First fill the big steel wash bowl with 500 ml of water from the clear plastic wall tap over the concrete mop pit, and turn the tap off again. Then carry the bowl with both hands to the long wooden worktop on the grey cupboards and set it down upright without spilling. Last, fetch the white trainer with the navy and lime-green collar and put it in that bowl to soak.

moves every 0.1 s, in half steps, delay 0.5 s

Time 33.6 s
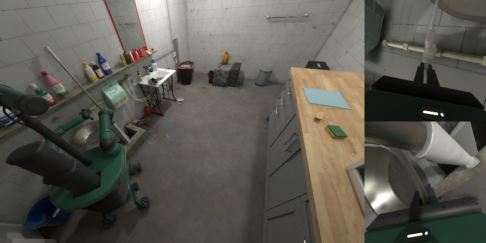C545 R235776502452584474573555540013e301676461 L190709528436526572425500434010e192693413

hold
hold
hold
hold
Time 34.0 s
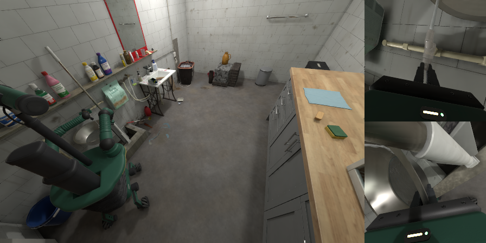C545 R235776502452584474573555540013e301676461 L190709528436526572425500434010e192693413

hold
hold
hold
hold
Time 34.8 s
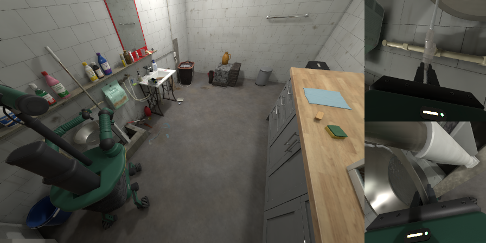C545 R235776502452584474574555540013e300676461 L190709528436526572425500434010e192693413

hold
hold
hold
hold
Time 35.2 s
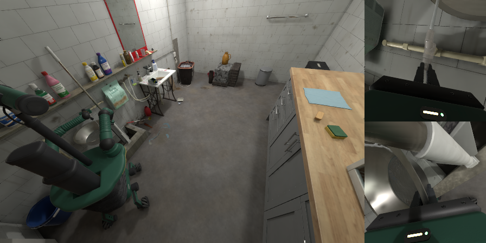C545 R235776502452584474574555540013e300676461 L190709528436526572425500434010e192693413

hold
hold
hold
hold
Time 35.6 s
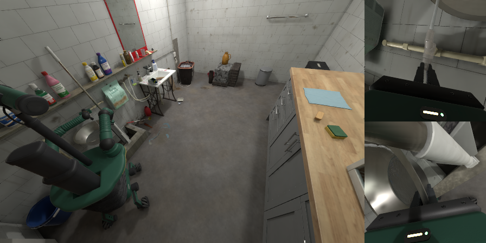C545 R235776502452584474574555540013e300676461 L190709528436526572425500434010e192693413

hold
L514498499500510500500
L516498500500518500500
L516498500500528500500
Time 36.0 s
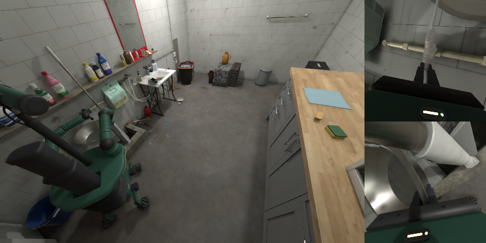C545 R235776502452584474574554540013e300676461 L190709528436526572425500434010e192693413

L516498500500536500500
L516500500500540500500
L516500500500538500500
L516500500500538500500
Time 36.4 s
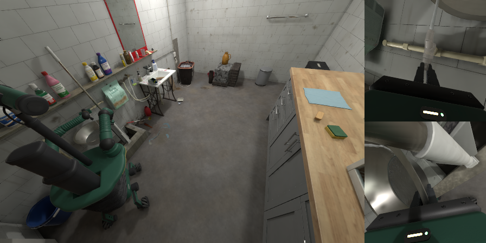C545 R235776502452584474574554540013e300676461 L190709528437526573424500435010e191693412

L516500500500538500500e466510457
L514500499500538500500
L514500499500538500500
L514502499500538500500
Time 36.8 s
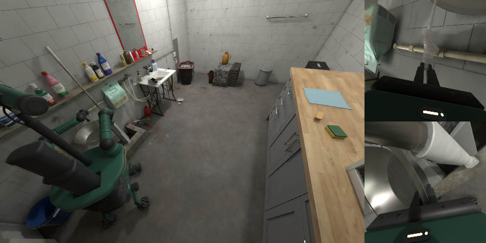C545 R235776502452584474574554540013e300676461 L191709528455526586411500454010e181693403

L514502499500538500500
L514504499500538500500
L515506497499538502500
L515508497499536502500
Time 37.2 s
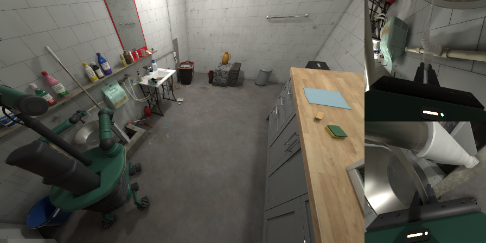C545 R235776501452584474574554540013e300676461 L192709529482526595402500482010e172693391

L511506499500536500500
L508502499499536502500
L508502499499534502500
L508502499497528503500
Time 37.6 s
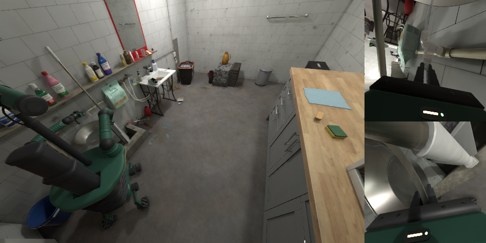C545 R235776501452584475574554540013e300676461 L193709529505526597400500506010e170687387

L507502498499522502500
L507502498499512502500
hold
hold
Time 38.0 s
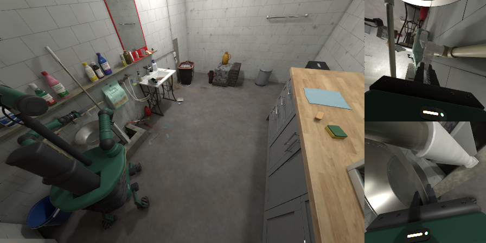C545 R235776502452584475574554540013e300676461 L194709528531524592405500532010e179667391

L504502498499504502500
hold
hold
hold
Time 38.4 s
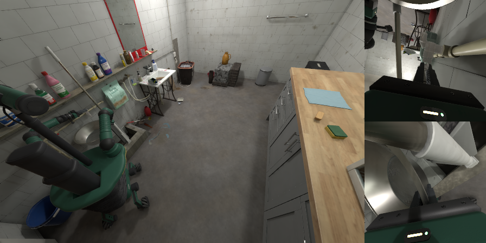C545 R235776502452584474574554540013e300676461 L194709528544525586411500546010e183668397

hold
hold
hold
hold
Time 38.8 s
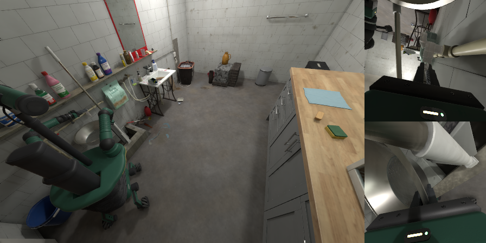C545 R235776501452584475574554540013e300676461 L194709528544525586411500545010e183668397

L504502498499504502530
hold
hold
L505494497
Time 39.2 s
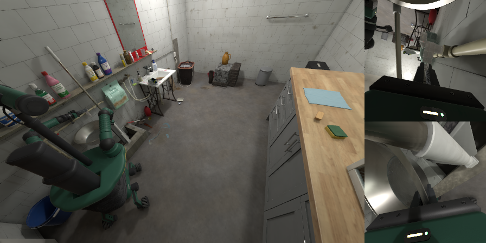C545 R235776502452584475574554540013e300676461 L194709528544525586411500545010e183668397

L502492494
L497490482
L489488466
L482482439500502503500
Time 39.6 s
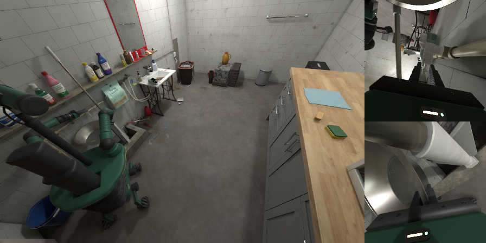C545 R235776502452584474574554540013e300676461 L194710528545526586411500546033e183668397

L483480416501504506520
L491490400501508511500
L504500390501514518500
L514510388500518526500
